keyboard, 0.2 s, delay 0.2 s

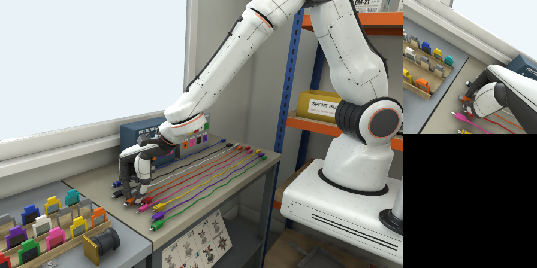R -170 406 666, -8 99 -11, -79 0 62, 0, tips 21 50 177, 24 81 178, 9 62 93, -14 58 83, -30 58 75. Base. Camera 427, 2 30 95, 100 -6 0

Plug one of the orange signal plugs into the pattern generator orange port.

> d5 r16 w6 e4 thumb 0 -10 4 index -2 10 4 middle 0 2 -1 ring 0 1 -1 little 0 1 -1
